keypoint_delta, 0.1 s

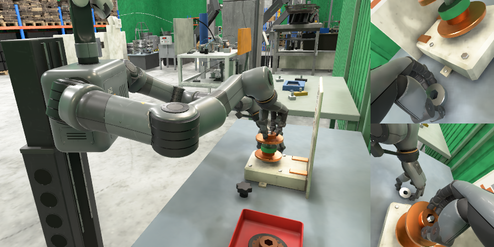R 272 344 834, 1 100 1, 77 -1 64, 33, tips 16 20 123, 26 70 125, 6 69 125, -14 43 57. L 315 484 969, -2 100 -1, -71 0 71, 44, tips 17 -15 124, 26 -77 125, 6 -75 125, -13 -41 67. Base. Camera 501, -1 34 94, 100 4 0

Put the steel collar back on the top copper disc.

R500514500511499510489500491t505538486i498479493m500481492r500500500 L500500500502501497496501503t500502500i499506500m500502500r500500500 B500500500
